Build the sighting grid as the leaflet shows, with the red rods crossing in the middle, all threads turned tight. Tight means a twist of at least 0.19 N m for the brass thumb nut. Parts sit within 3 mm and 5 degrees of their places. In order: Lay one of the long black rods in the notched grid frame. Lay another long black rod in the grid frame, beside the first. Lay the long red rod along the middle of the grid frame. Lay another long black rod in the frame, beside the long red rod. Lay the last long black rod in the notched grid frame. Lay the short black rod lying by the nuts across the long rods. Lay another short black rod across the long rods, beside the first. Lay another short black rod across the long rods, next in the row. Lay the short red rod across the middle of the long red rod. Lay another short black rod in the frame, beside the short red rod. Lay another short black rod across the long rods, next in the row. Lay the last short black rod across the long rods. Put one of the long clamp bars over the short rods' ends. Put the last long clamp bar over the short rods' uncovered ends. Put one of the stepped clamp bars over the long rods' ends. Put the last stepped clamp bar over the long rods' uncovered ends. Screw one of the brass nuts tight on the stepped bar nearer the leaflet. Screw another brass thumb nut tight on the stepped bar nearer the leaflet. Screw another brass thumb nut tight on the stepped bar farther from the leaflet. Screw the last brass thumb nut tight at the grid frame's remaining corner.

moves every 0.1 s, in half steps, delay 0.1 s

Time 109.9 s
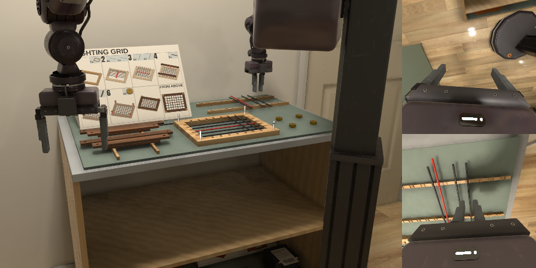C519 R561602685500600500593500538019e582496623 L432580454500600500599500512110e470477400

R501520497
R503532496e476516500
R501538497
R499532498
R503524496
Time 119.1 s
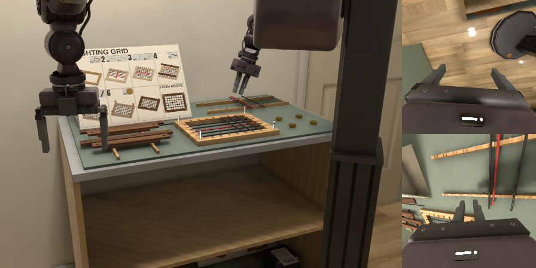C519 R537598659468594487588534534019e598485619 L433580454500600500599500512110e470477400

R519498597494502516500
R517504583495502513500
R515510564498502510500e436544510
R509514538501500506500
R505516515
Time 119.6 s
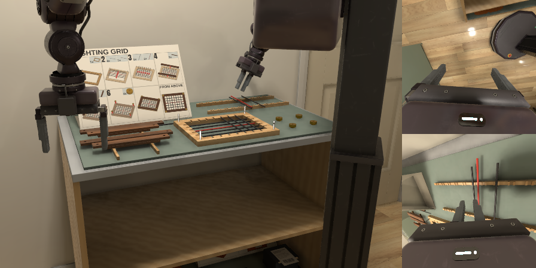C519 R540599681457588483583547531019e584496622 L432580454500600500599500512110e470477400

R504514500
R502504499
R501500497
hold
hold
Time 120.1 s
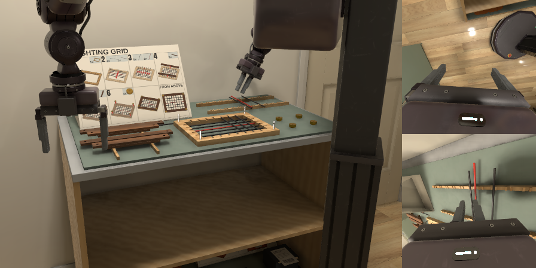C519 R541602682456588484583547531019e580499622 L433580454500600500599500512110e470476400

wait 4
R500496496
hold
hold
hold
R503508496
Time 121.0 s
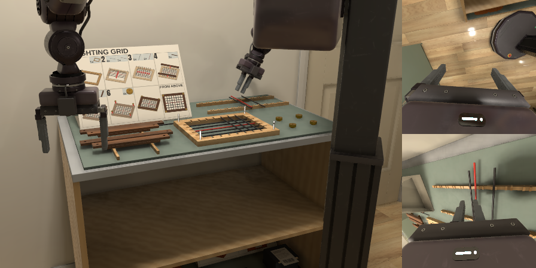C519 R541602682456588484583547531019e581499622 L432580454500600500599500512110e470476400

R502520495
R500532496
R501538497498502501500
R503534496
R503522496
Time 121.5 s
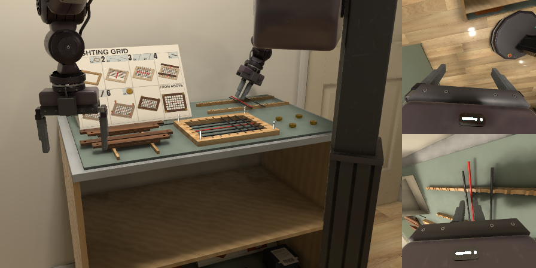C519 R541610681456588483583547530019e577505621 L432580454500600500599500512110e470476400

R501510497
hold
hold
R501496497502500499481
hold
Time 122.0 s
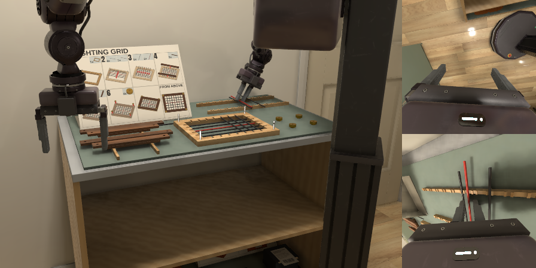C519 R541612681456588483583547530019e575509620 L432580454500600500599500512110e470476400

hold
hold
hold
hold
hold
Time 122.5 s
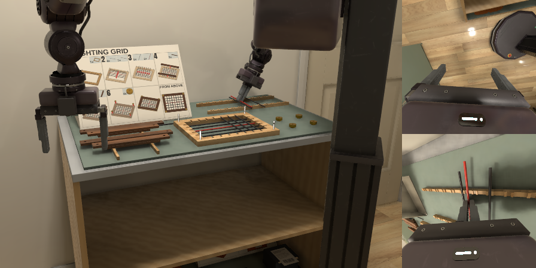C519 R541612681456588484583547531004e575508621 L432580454500600500599500512110e470476400

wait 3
R501484497
R501468497
R503446496
R501430493
R499432478501500497500
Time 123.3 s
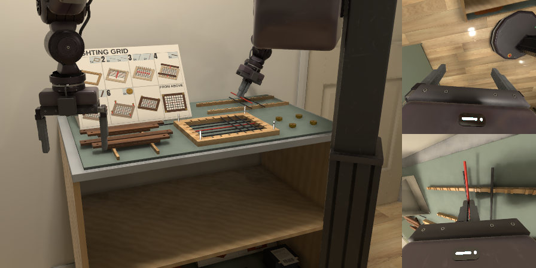C519 R541606682456588484583547531004e579502622 L432580454500600500599500512110e470476400

R493448457502498495500
R484470433502498490500
R477488414503498488500
R475496404505498487500
R475498399507500486500
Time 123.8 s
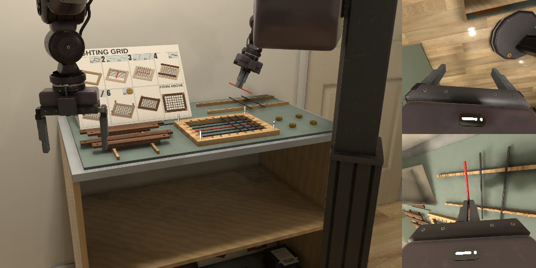C519 R538595668463592486586540532004e594488621 L433580454500600500599500512110e470476400

R474500397507500486500
R475500399504498485500
R475500399504498485500
R475500399504498485500
R476498401504498485500
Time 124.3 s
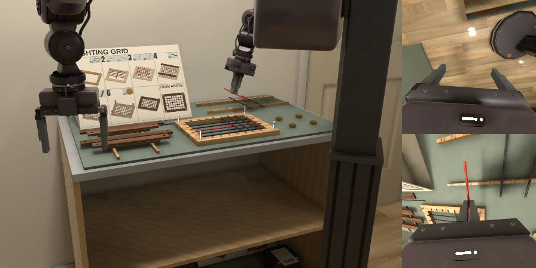C519 R530595642476597491590526535004e601484618 L432580454500600500599500512110e470476400

R476498401506500484500
R475500399507500486500
R475500399507498486500
R476500403504498485500
R478502406504498485500
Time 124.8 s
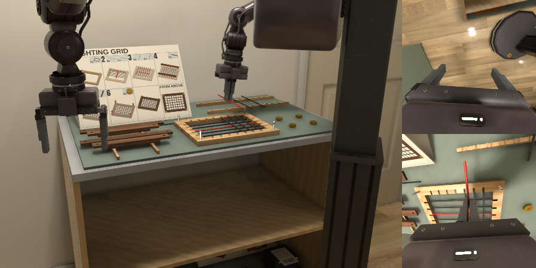C519 R523595615490599496592511537004e594487621 L432580454500600500599500512110e470476400

R482514424506500489500e429532513
R487526444505500491500
R493528470
R501526488
R503516496
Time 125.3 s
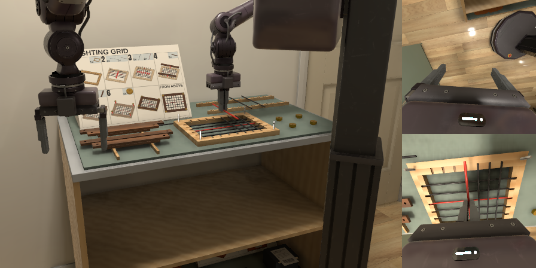C519 R518600597500600500593500538004e578495623 L432581453500600500599500512110e470477400

hold
R502500499
hold
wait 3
R503500501
hold
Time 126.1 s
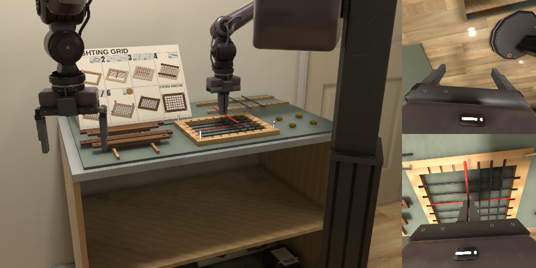C519 R518602597500600500593500538004e578496623 L432581454500600500599500512110e470477400

hold
hold
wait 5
R502510499499500498500
R503520496
R504528494497500499500
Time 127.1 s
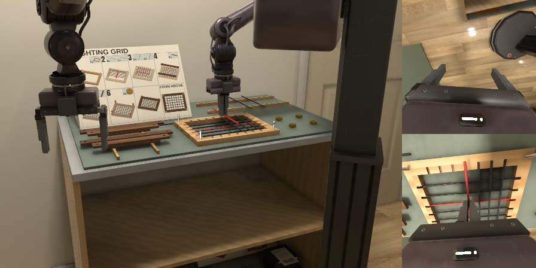C519 R519604597501600499593500538004e577496623 L432580453500600500599500512110e470477400

R504530494497500499500
R503526496497500499500
R502520499
R498512501
R499508503
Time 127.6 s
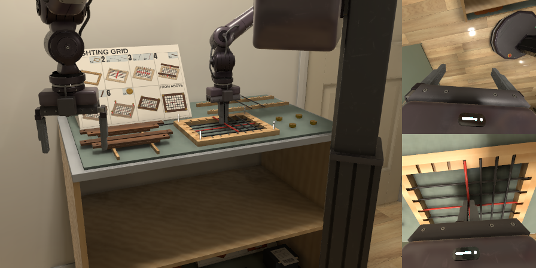C519 R519611596501600497593500538004e574499623 L432580454500600500599500512110e470477400

R501506502503500501500
R502506499505500502516
hold
hold
hold
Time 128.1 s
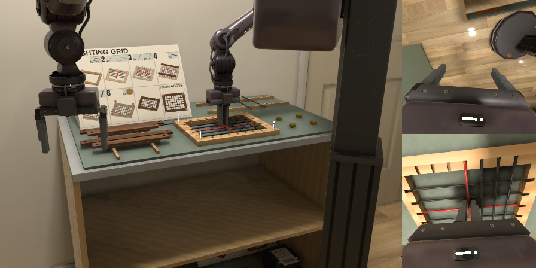C519 R519613596501600500593500538016e574500623 L432580454500600500599500512110e470477400

hold
hold
R503488501
R503472501
R503450501
R505434506
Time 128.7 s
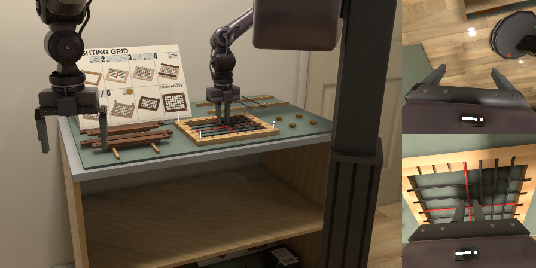C519 R519610597500600500593500538020e575499623 L432581454500600500599500512110e470477400

R512440525
R521460545
R531480570
R537492589
R540500594
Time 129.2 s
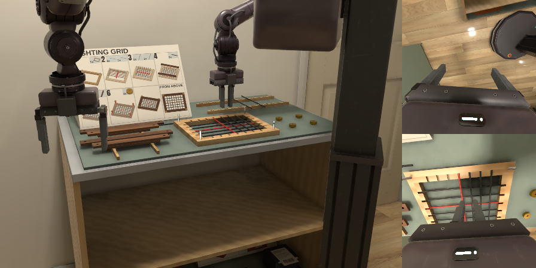C519 R523597606500600500593500538020e585492623 L432581453500600500599500512110e470477400

R540500594
R540498594
R540498594
R540498594
R542498593
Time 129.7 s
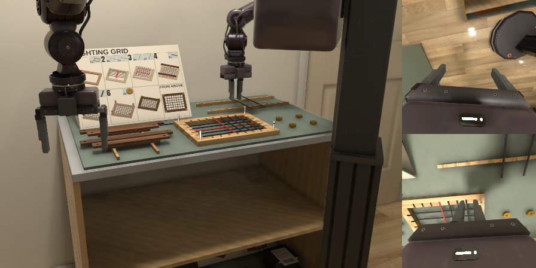C519 R533597633500600499593500538020e594487621 L432580454500600500599500512110e470477400

R539500592
R539500592
R539498592
R539498592
R539498592
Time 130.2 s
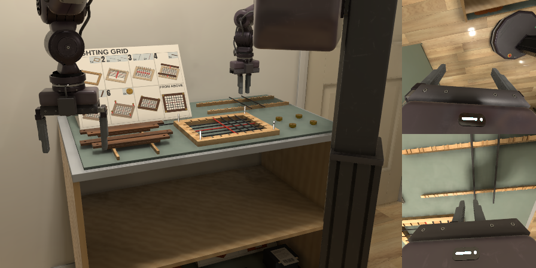C519 R544598659500600499593500538020e593488621 L432580454500600500599500512110e470477400

R537498589
R533504575
R525512557503500501500e453522509
R515518533e462514504
R506516513
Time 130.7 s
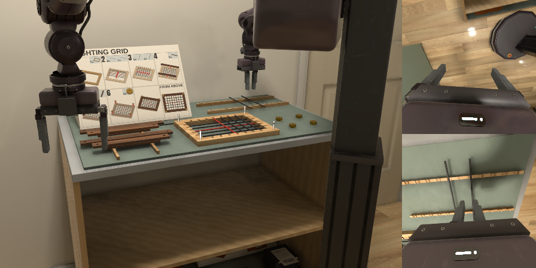C519 R553599681500600499593500538020e583494623 L432580454500600500599500512110e470477400

R504512500
R505506497
hold
hold
hold
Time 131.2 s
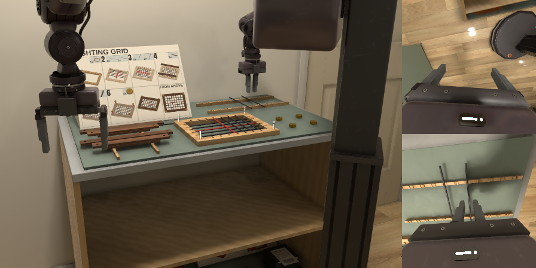C519 R554603683500600500593500538020e580495623 L432580454500600500599500512110e470477400

hold
hold
R500496496
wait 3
R501508497
R500520496
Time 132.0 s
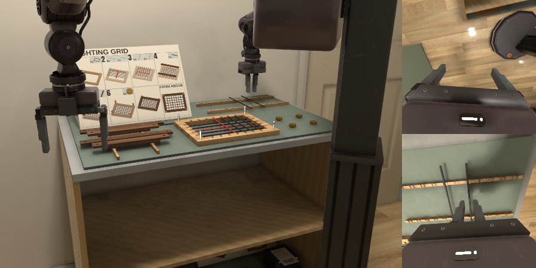C519 R554602683500600500593500538020e581495623 L432580454500600500599500512110e470477400

R502532495
R503538496
R501532497
R501522497
hold
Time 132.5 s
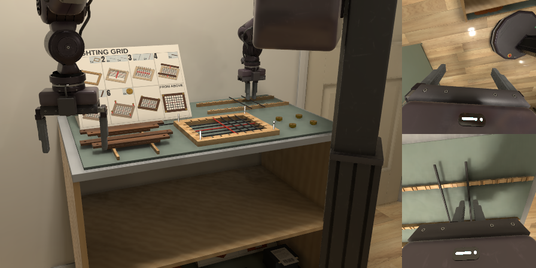C519 R553611682500600500593500538020e576500623 L432580454500600500599500512110e470477400

hold
hold
R501498497500502500480
hold
hold
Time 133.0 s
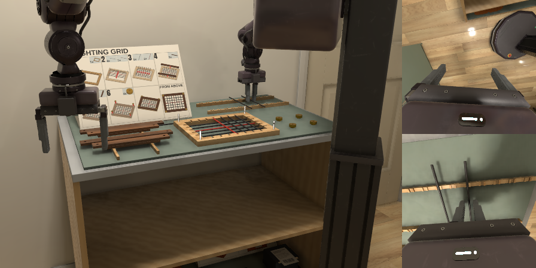C519 R554612682500600500593500537020e576501623 L433580454500600500599500512110e470477400

hold
hold
hold
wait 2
R501484497
R500466496
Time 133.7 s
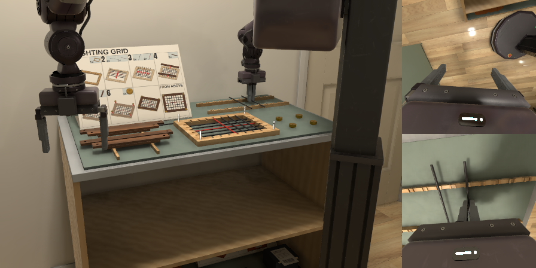C519 R554613682500600500593500537004e575501623 L432580454500600500599500512110e470477400

R502442495
R499426489
R491434471
R479454450
R467476425
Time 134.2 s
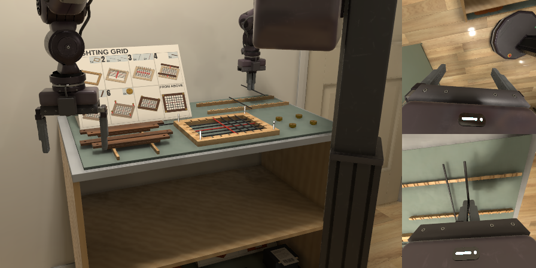C519 R552598680500600500593500537004e585492623 L433580454500600500599500512110e470477400

R457492408
R453498400
R455498400
R454498398
R455498400
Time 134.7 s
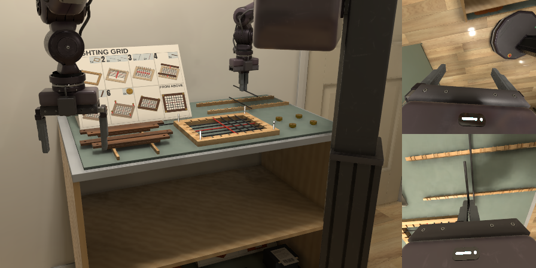C519 R541595656500600500593499537004e594487621 L432580454500600500599500512110e470477400

R455500400
R454500398
R453498400
R453498400
R455498400
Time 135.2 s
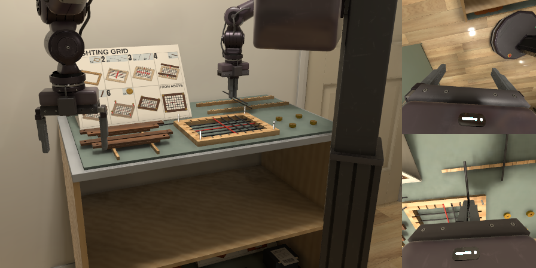C519 R528595629500600500593500537004e592488621 L432580454500600500599500512110e470477400

R456498401
R456500401e441520510
R457502403
R463512420500498500500
R474526439
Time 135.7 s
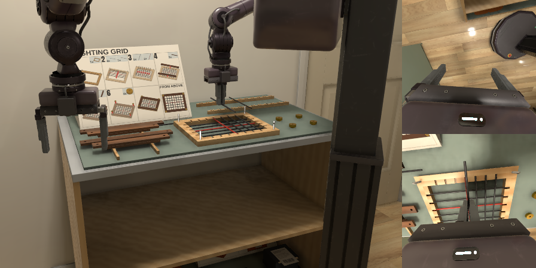C519 R515596602500600500593500537004e578494623 L432580454500600500599500512110e470477400

R486528467
R496524486
R500516496
R503508501
hold
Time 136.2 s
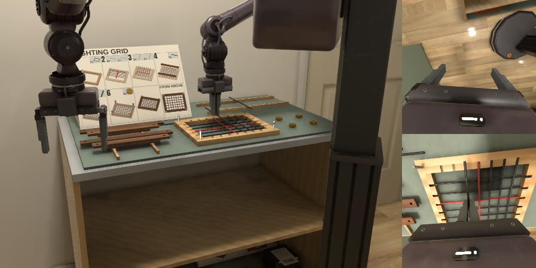C519 R511602594500600500593500538004e570499623 L432581454500600500599500512110e470477400

hold
hold
hold
hold
R503500501
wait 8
R504508498
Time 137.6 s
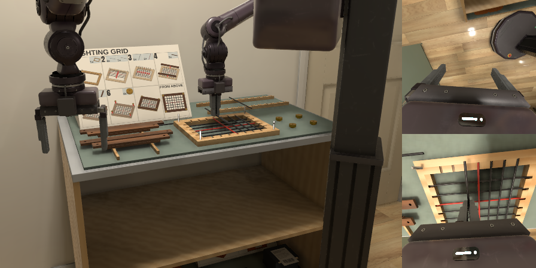C519 R512603594500600500593500538004e570499623 L432581454500600500599500512110e470477400

R503520496497500499500
R504528494
R504530494497500499500
R503526496497500499500
R502520499
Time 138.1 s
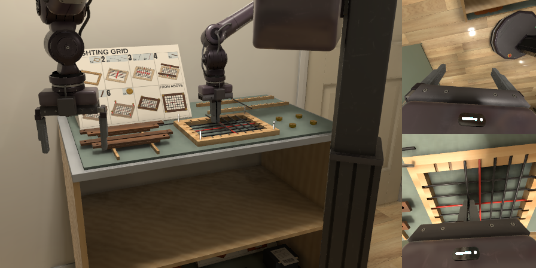C519 R512609593502600498593499538004e569501623 L432581454500600500599500512110e470477400

R500512500
R499506503
R501506502504500503500
R502506499506500504515
R502504499
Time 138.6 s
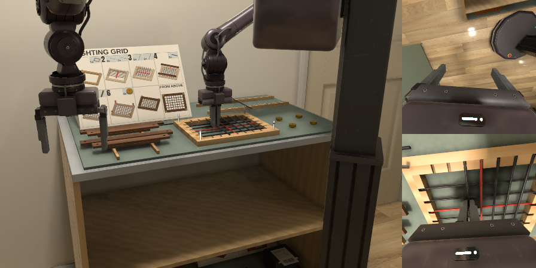C519 R512612594500600499593500538004e568503622 L432581454500600500599500512110e470477400

hold
hold
hold
hold
hold
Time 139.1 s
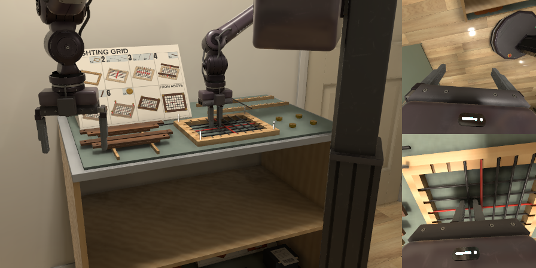C519 R512613594500600500593500538019e568503622 L432581454500600500599500512110e470477400

hold
R502486499
R502468499
R504446503
R506432508
R513442532
